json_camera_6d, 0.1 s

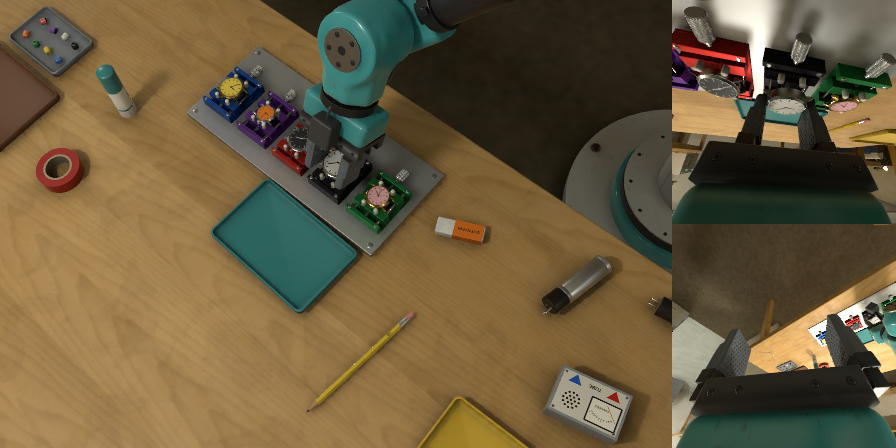R 72 -544 892, 9 42 90, 36 83 -43, 94. L -4 -76 975, -19 69 70, 75 56 -35, 41. Camera 1699, -9 -42 -90
{"right": {"position": [0.072, -0.544, 0.892], "rotation": [0.930, -0.361, 0.076, 0.357, 0.830, -0.428], "gripper": 0.094}, "left": {"position": [-0.004, -0.076, 0.975], "rotation": [0.634, -0.462, 0.620, 0.751, 0.561, -0.349], "gripper": 0.041}}

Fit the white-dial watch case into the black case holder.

{"right": {"position": [0.072, -0.544, 0.892], "rotation": [0.930, -0.361, 0.076, 0.357, 0.830, -0.428], "gripper": 0.094}, "left": {"position": [-0.004, -0.075, 0.979], "rotation": [0.634, -0.462, 0.621, 0.751, 0.561, -0.348], "gripper": 0.031}}
